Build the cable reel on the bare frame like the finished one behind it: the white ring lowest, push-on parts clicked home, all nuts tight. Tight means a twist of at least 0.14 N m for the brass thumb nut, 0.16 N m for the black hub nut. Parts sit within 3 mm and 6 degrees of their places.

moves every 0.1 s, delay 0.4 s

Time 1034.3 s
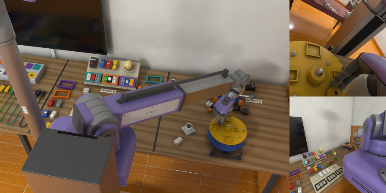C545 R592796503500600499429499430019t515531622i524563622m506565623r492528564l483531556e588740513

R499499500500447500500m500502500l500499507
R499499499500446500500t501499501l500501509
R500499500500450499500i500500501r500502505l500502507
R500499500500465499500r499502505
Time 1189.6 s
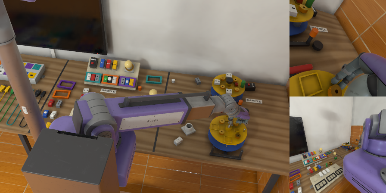C545 R608796500499600499587501549030t516526622i524571623m506570623r492531578l482532569e563739477

R500499500501436501500t500501500
R500499499501436501500
R501499500500436501500
R501499500500436501500
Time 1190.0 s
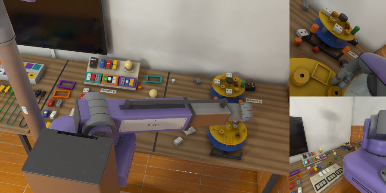C545 R609796500500600499529501596031t515524622i524570623m506570623r492531578l482532570e578739467

R500499500500436501500
R500499500500436501500
R500499500499436501500
R500499501499441501500
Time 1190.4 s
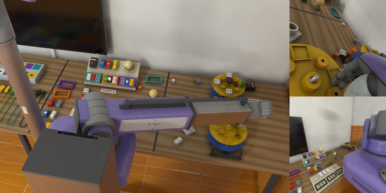C545 R608796500501600500448501585029t515525622i524570623m506570623r492531578l482532570e599740471

R500498500499460501500
R500498500499482501500
hold
hold
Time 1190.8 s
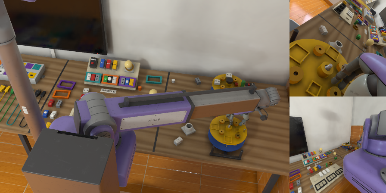C545 R609796500501600500402501519029t515526622i524570623m506570622r492531578l482532570e612740487

R499499500500501500500t500502500i500496500m500499501
R499499500500503500500t500505500i500493500m500496501
Rt500505500i500493499m500495500
R499500499500503500500t500505500i500493499m500494500
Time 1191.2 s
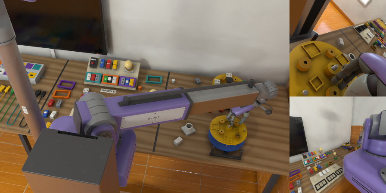C545 R609796500500600500400500493029t515526622i524570623m506570622r492531578l482532570e613740497

R499499499500503500500t500500499i500495499m500494499
R499499499500503500500i500501500m500495500
R499499500500505500500t500503499i499501500m500499499
R499499500500511500500t501512497i499498499m500497498r500500498l501500499
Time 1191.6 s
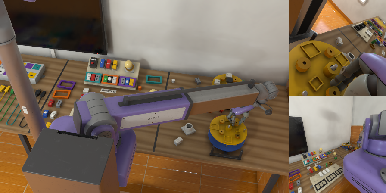C545 R609796500500600500400500496022t515528622i524564623m506566623r492531578l482532570e613740496

R500499500500529499500t502518495i499493499m500493497r500499496l501499496
R499499500500548499500t502515496i499494499m500494498
R499499499500560500500t503515495i498493498m500493497r500499496l502499496
R498499499501564500500t503517495i498491498m499492497r500499496l502500496
